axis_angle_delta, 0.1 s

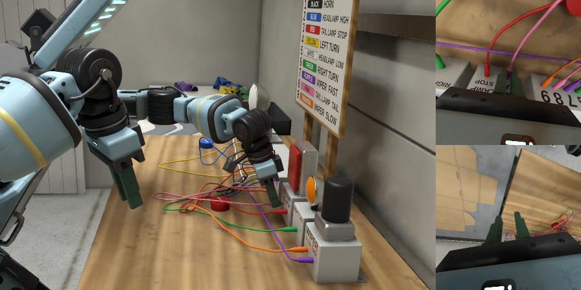R 368 -394 222, 23 14 -96, -49 87 0, 26. L 687 -25 45, 33 0 -94, 0 100 0, 10. Base. Camera 448 -1074 519, 8 95 -30, 100 -8 3

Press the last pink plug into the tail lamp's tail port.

right position: 0.1 0.0 0.0
left position: 1.2 0.0 -0.1; rotation: -0.10 -0.99 -0.12 0.4; gripper: 0.0
base: 0.0 0.0 0.0
